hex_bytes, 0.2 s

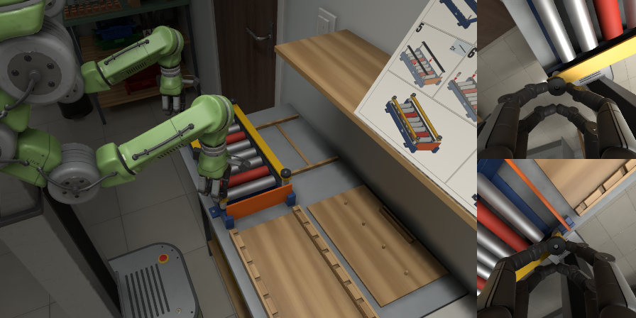R -92 685 618, -6 100 2, -32 0 -95, 23, tips 18 -20 146, 18 20 146, -18 6 141, -18 -7 141. L -247 685 984, -7 100 1, -11 0 -99, 22, tips 19 19 146, 18 -19 146, -18 -6 141, -18 6 141. Base. Camera 799, -3 68 73, 100 5 0

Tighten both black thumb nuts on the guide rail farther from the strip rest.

8137A680085F805D82EF180080080080080080080080080080080080081979F809863805D94F0F800800800800800800800800800800800800800800800
